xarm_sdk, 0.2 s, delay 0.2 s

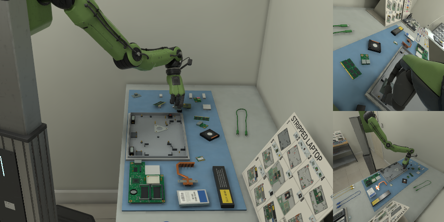R 418 -462 70, 7 5 -100, -84 -53 -8, 3, tips 18 34 106, 18 59 109, 7 45 65, -10 42 58. Base. Camera -1142 -974 978, 82 29 -49, 36 -93 4
arm.set_servo_cartesian([418.2, -462.5, 70.3, -175.1, 0.2, -57.7])
arm.set_gripper_position(24)
arm.move_thumb(17.9, 34.0, 105.8)
arm.move_index(18.1, 58.7, 108.6)
arm.move_middle(6.6, 44.7, 64.7)
arm.move_ring(-9.8, 42.1, 57.5)
base.move(0.0, 0.0, 0.0)

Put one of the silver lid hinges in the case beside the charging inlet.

arm.set_servo_cartesian([415.2, -463.7, 74.5, -177.4, -0.9, -66.7])
arm.set_gripper_position(0)
arm.move_thumb(17.9, 37.1, 104.8)
arm.move_index(19.1, 53.7, 106.6)
arm.move_middle(6.6, 44.8, 64.7)
arm.move_ring(-9.8, 41.3, 58.2)
